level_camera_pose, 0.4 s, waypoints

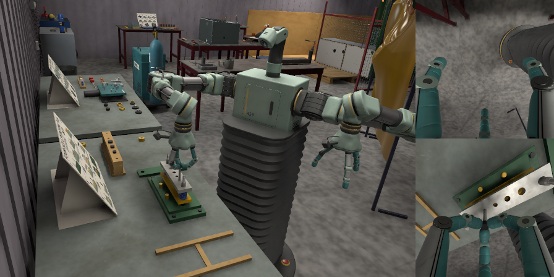R -60 593 1042, -2 100 -1, 59 2 81, 9, tips 0 -13 132, 12 6 132, -10 5 132. L 477 525 960, 0 100 0, -82 0 58, 142, tips 0 82 147, 71 -41 147, -71 -41 147. Base. Camera 753, 3 41 91, 100 -7 0
R485648511498600499559502581009t500500500i500500500m500500500 L619631490500600500418500558142t500500500i500500500m500500500 B500500500

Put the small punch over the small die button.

R485654510498600499558502581000t500505497i492494494m505497497
